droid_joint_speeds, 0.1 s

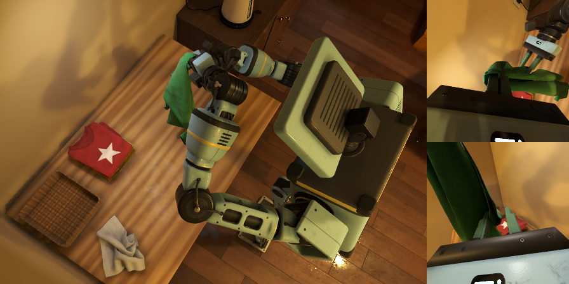R joints 78 13 -40 81 88 -40 -36, 645 48 379, 40 91 -5, 92 -40 0, 31. L joints 124 28 -61 98 63 -81 -32, 582 66 567, 80 -35 -49, -53 0 -85, 3. Torso joints 457. Base. Camera 265 567 1412, 13 -36 -92, -82 -56 10

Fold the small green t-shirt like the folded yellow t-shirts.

[0.01, 0.00, 0.00, -0.01, 0.01, 0.00, -0.01, 0.69, 0.00, 0.00, 0.00, 0.00, 0.00, 0.00, 0.00, 1.00, 0.000, 0.000, 0.000, 0.00]
